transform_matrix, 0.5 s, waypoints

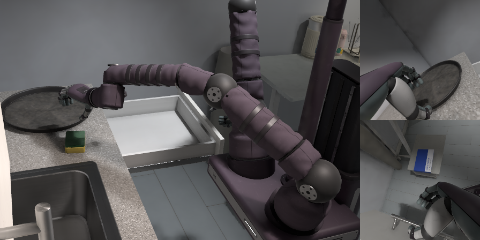R -25 -590 70, 59 -56 -58, -71 -1 -71, 55, tips 15 7 139, 21 77 140, 4 77 140, -13 78 136, -27 80 120. L 597 -471 237, 25 -46 -85, -42 74 -52, 55, tips 15 -7 140, 21 -77 141, 4 -77 140, -13 -77 136, -28 -80 120. Camera 763 922 1000, -33 -80 -50, -94 34 6
right matrix: -0.391 -0.705 0.591 -0.025 -0.831 -0.006 -0.557 -0.590 0.396 -0.709 -0.584 0.070; gripper: 0.055; thumb: 0.015 0.007 0.139; index: 0.021 0.077 0.140; middle: 0.004 0.077 0.140; ring: -0.013 0.078 0.136; little: -0.027 0.080 0.120
left matrix: -0.873 -0.419 0.251 0.597 -0.489 0.744 -0.456 -0.471 0.005 -0.521 -0.854 0.237; gripper: 0.055; thumb: 0.015 -0.007 0.140; index: 0.021 -0.077 0.141; middle: 0.004 -0.077 0.140; ring: -0.013 -0.077 0.136; little: -0.028 -0.080 0.120

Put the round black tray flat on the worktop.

right matrix: -0.390 -0.706 0.591 -0.080 -0.832 -0.005 -0.555 -0.599 0.395 -0.708 -0.585 0.089; ring: -0.012 0.078 0.136
left matrix: -0.875 -0.365 0.319 0.571 -0.484 0.659 -0.576 -0.430 0.000 -0.658 -0.753 0.292; thumb: 0.014 -0.007 0.139; index: 0.021 -0.077 0.140; middle: 0.004 -0.076 0.141; ring: -0.012 -0.077 0.136; little: -0.028 -0.080 0.121
